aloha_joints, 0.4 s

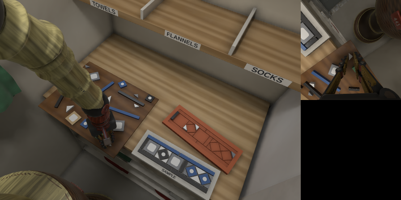R joints -1 5 48 112 0 15 -55, 401 9 48, -1 0 -100, -83 56 1, 21. Torso joints 263. Base. Camera 193 -290 845, 49 27 -83, 52 -85 3
[-0.022, 0.088, 0.845, 1.953, 0.000, 0.259, -0.954, 0.16, 0.263, 0.000, 0.000, 0.000]

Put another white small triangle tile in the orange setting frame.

[-0.015, 0.091, 0.844, 1.950, 0.008, 0.260, -0.968, 0.16, 0.263, 0.000, 0.000, 0.000]
